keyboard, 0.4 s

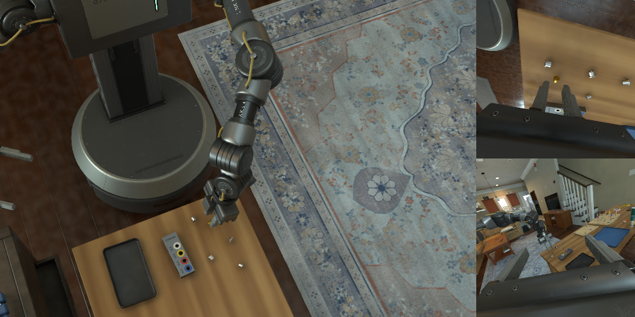R -461 1401 628, 98 7 -20, -20 5 -98, 110. L -26 1677 652, -26 96 -11, 39 0 -92, 26. Camera 1720, 2 90 44, 100 -3 0

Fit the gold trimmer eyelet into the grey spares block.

L> d3 f5 w1 e1
